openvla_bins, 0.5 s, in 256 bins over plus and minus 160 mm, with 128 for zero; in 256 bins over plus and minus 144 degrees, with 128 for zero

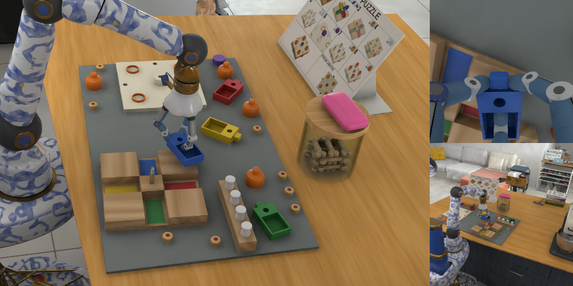R -90 -13 1664, -15 77 62, 99 8 13, 33, tips 0 -23 145, 18 7 145, -27 15 146. Base. Camera 1152, 9 -76 -64

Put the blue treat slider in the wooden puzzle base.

76 138 126 125 140 139 34 128 128 128 128 128 128 128 127 128 128 128 128
